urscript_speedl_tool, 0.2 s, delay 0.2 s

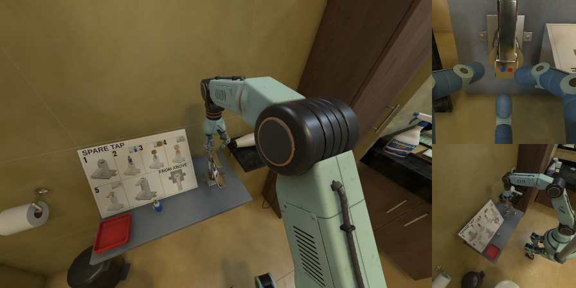R -8 412 493, 0 100 0, -99 0 14, 32, tips 0 -30 144, 18 10 142, -18 10 142. Camera 633, 0 62 78, 100 0 0

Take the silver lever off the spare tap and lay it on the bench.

speedl(in_tool([0.000, 0.003, 0.106, 0.00, 0.00, 0.00]), a=5)
rq_move(165)
set_thumb([0.000, 0.019, 0.002])
set_index([-0.012, -0.009, -0.002])
set_middle([0.012, -0.009, -0.002])
